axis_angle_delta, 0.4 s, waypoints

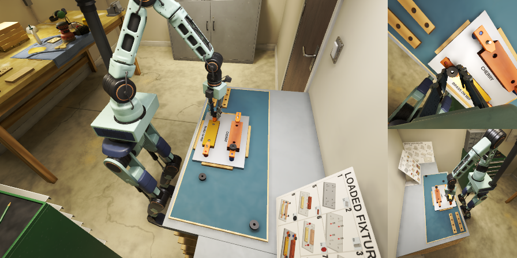R 401 169 80, 1 1 -100, 90 -44 0, 31. Base. Camera 549 -608 786, -23 66 -72, 96 25 -8

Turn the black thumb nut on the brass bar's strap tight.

position: 0.1 -0.2 0.0; rotation: -0.01 0.00 1.00 37.1; gripper: 4.0
base: 0.0 0.0 0.0
